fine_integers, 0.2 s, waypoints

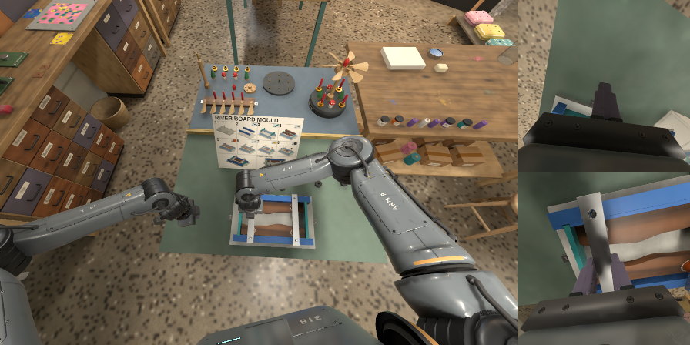R 364 -11 927, 0 0 -100, -25 -97 0, 28. L 384 232 952, 0 0 -100, 100 1 0, 0. Base. Head -12 67. Camera 217 -12 1706, 38 -8 -92, -20 -98 0
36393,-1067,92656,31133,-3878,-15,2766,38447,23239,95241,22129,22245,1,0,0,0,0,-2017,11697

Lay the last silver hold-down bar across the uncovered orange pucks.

36394,-1068,91756,31141,-3869,-20,0,38453,23227,95247,22130,22242,0,8,1,13,-4,-2025,11696
